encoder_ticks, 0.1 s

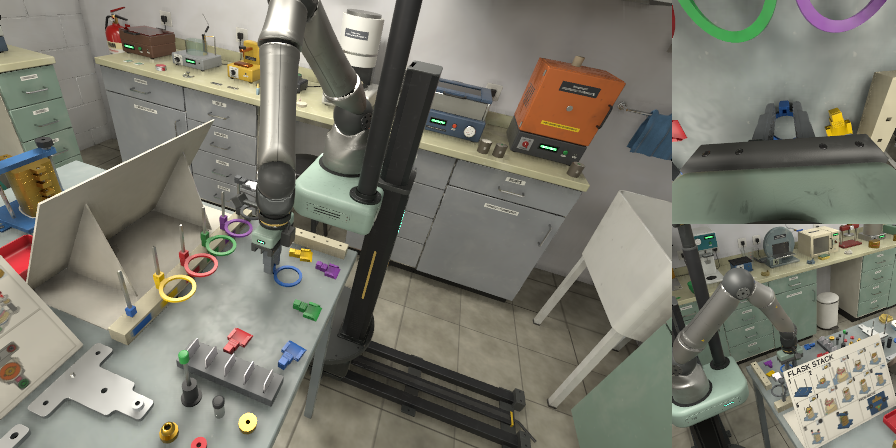R joints -62 38 30 119 -36 31 117, 68 438 23, 0 0 -100, 1 -100 0, 24. Torso joints 568. Base. Camera -189 986 591, 18 -79 -58, -94 -32 14
1345,2481,2384,3407,1637,2403,3384,24,568,0,0,2048

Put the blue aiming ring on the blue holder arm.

1345,2481,2384,3407,1637,2403,3384,0,568,0,0,2048
